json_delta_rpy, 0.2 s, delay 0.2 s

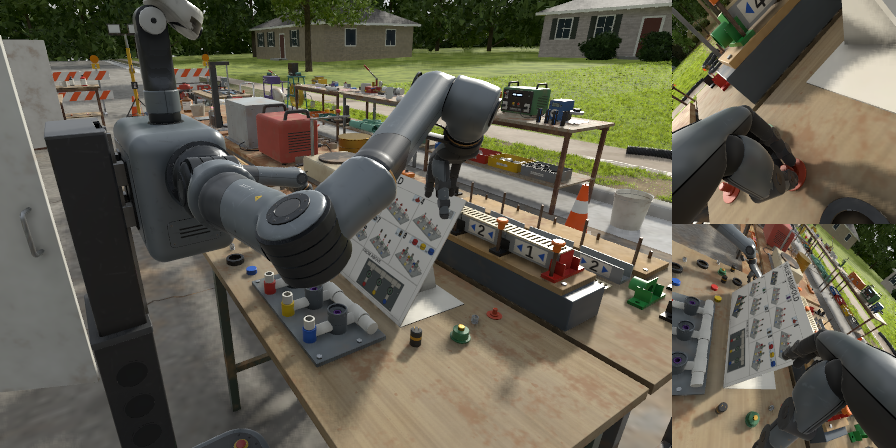R 462 -364 390, 0 0 -100, 58 81 0, 96, tips 17 -13 122, 29 106 123, 6 107 125, -18 107 121. L 650 417 24, 0 -1 -100, -94 34 0, 5, tips 17 -34 123, 24 -55 124, 6 -56 125, -13 -40 66. Base. Camera -114 -903 665, 49 78 -39, 85 -53 0

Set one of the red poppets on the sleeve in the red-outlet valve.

{"left": {"position": {"x": -13.8, "y": -9.8, "z": 25.6}, "rotation": {"roll": 0.0, "pitch": 0.0, "yaw": -1.5}, "grip": 0.00, "thumb": {"thumb_x": -0.7, "thumb_y": 2.7, "thumb_z": 1.2}, "ring": {"ring_x": 0.0, "ring_y": -0.1, "ring_z": -2.3}}}
